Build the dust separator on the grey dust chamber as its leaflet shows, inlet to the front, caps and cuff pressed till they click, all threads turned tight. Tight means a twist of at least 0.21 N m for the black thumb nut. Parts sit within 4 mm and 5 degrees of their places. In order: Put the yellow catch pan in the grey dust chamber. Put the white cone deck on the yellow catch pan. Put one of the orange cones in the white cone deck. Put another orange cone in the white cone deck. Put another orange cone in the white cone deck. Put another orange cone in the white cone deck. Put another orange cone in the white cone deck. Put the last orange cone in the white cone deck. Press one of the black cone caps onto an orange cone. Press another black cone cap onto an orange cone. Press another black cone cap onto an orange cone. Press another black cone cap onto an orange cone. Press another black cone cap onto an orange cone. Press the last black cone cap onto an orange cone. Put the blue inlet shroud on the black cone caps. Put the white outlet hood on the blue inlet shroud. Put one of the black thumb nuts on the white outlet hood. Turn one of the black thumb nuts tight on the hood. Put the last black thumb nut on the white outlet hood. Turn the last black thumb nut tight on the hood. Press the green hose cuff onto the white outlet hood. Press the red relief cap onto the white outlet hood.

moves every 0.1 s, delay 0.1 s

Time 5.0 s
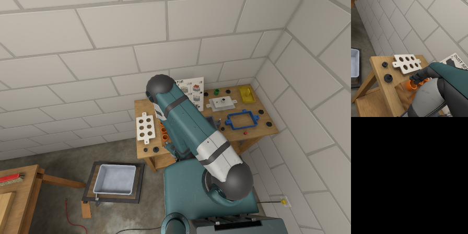C559 R493724319500600500437500578096t515488623i521606624m504606625e488594332 E495559

hold
R502498506500502500500
R506495515500506500500
R510491527500510500500
R514487537500512500500
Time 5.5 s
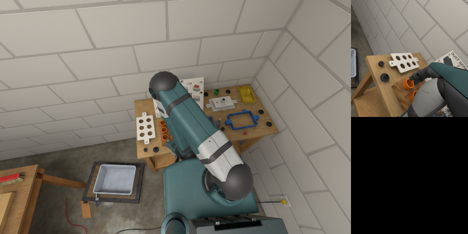C559 R495723323500600500442500581096t515488623i521606624m504606625e491592333 E495559

R517484544500514500500
R518483548500514500500
R519482551500513500500
R520482551500512500500
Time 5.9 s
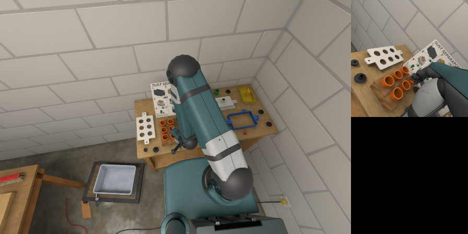C559 R501717341499600499458500591096t515488623i521606624m504606625e505580337 E495559

R521482551501511500500
R521482551501510500500
R520482551500509500500
R520483551500509500500
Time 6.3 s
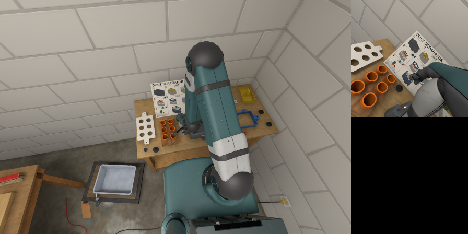C559 R509709363499600500473500596096t515488623i521606624m504606625e519569336 E495559

R519484548500507500500
R518485543500506500500
R514487534501505500500
R511491525501503500500
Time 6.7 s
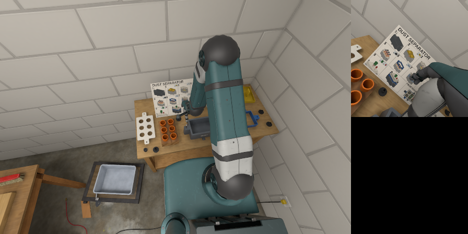C559 R516703381499600499484500599096t515488623i521606624m504606625e527564334 E495559

R507495515
hold
R501499501500500500500
hold
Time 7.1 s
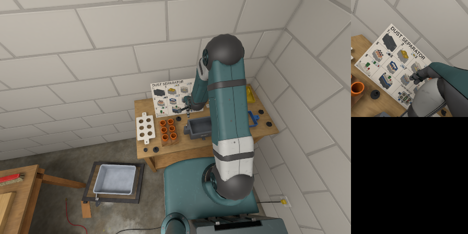C559 R518701387500600500485500599096t515488623i521606624m504606625e530564334 E495559

hold
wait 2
Re500501498
Re501501496
Re501502494
